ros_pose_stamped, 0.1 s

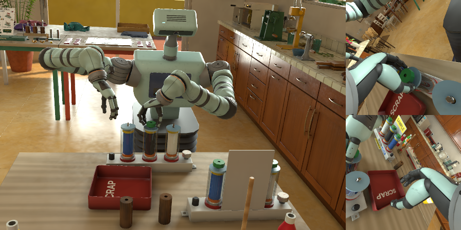R 517 -263 1050, 0 1 -100, 87 50 0, 48, tips 13 9 104, 20 70 105, 5 69 106. L 461 -110 990, 0 0 -100, 48 88 0, 41, tips 13 -12 104, 20 -66 105, 5 -66 105. Base. Camera 1698 -222 1518, -92 14 -37, 13 99 7
right_pose: {position: {x: 0.5170, y: -0.2632, z: 1.0504}, orientation: {x: -0.500, y: -0.866, z: -0.003, w: 0.001}}
right_gripper: {position: 0.0482}
right_thumb: {thumb_x: 0.0126, thumb_y: 0.0088, thumb_z: 0.1044}
right_index: {index_x: 0.0197, index_y: 0.0698, index_z: 0.1055}
right_middle: {middle_x: 0.0049, middle_y: 0.0694, middle_z: 0.1057}
left_pose: {position: {x: 0.4606, y: -0.1099, z: 0.9896}, orientation: {x: -0.250, y: -0.968, z: 0.000, w: 0.002}}
left_gripper: {position: 0.0414}
left_thumb: {thumb_x: 0.0126, thumb_y: -0.0116, thumb_z: 0.1043}
left_index: {index_x: 0.0203, index_y: -0.0656, index_z: 0.1052}
left_middle: {middle_x: 0.0055, middle_y: -0.0656, middle_z: 0.1047}
base: {forward: 0.0000, left: 0.0000, turn_left: 0.000}

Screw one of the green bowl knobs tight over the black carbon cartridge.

right_pose: {position: {x: 0.5169, y: -0.2627, z: 1.0506}, orientation: {x: -0.500, y: -0.866, z: -0.003, w: 0.001}}
right_gripper: {position: 0.0485}
right_thumb: {thumb_x: 0.0128, thumb_y: 0.0086, thumb_z: 0.1044}
right_index: {index_x: 0.0197, index_y: 0.0701, index_z: 0.1055}
right_middle: {middle_x: 0.0049, middle_y: 0.0695, middle_z: 0.1057}
left_pose: {position: {x: 0.4606, y: -0.1093, z: 0.9890}, orientation: {x: -0.112, y: -0.994, z: -0.002, w: -0.002}}
left_gripper: {position: 0.0412}
left_thumb: {thumb_x: 0.0128, thumb_y: -0.0126, thumb_z: 0.1044}
left_index: {index_x: 0.0203, index_y: -0.0658, index_z: 0.1052}
left_middle: {middle_x: 0.0054, middle_y: -0.0657, middle_z: 0.1047}
base: {forward: 0.0000, left: -0.0002, turn_left: 0.000}
